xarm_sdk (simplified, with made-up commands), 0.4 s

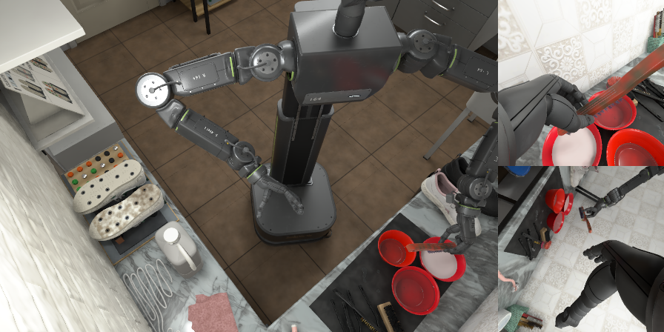R 419 -202 326, 91 0 -42, 0 100 1, 81, tips 12 -18 99, 18 96 101, 4 98 101, -11 98 97, -24 95 80. L 528 310 204, 20 -47 -86, -97 -24 -10, 14, tips 15 -26 105, 20 -51 105, 5 -53 105, -9 -36 47, -18 -35 43. Base. Camera 779 -331 1271, -49 5 -87, 10 99 0
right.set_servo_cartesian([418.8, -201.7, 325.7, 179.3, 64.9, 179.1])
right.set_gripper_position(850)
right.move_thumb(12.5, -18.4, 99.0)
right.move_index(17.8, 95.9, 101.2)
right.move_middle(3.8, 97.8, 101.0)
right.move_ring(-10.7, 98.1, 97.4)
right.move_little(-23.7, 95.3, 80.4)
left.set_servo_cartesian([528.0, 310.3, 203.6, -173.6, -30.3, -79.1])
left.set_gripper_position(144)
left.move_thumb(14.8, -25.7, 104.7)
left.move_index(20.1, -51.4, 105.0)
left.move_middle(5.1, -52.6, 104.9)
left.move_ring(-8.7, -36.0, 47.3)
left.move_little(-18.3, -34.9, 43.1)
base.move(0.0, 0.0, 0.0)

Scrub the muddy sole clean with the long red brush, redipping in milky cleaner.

right.set_servo_cartesian([418.7, -201.8, 325.7, 179.2, 64.9, 179.1])
right.move_thumb(13.3, -18.4, 98.8)
right.move_index(18.2, 99.3, 99.3)
right.move_ring(-10.6, 98.0, 98.0)
right.move_little(-23.7, 95.5, 80.5)
left.set_servo_cartesian([516.6, 266.0, 235.9, -164.6, -26.3, -100.5])
left.set_gripper_position(0)
left.move_thumb(16.2, -50.0, 95.4)
left.move_index(17.5, -39.7, 101.1)
left.move_middle(4.8, -42.1, 99.7)
left.move_ring(-8.9, -35.4, 47.1)
left.move_little(-17.9, -34.9, 43.0)
base.move(-0.1, 0.2, 0.0)
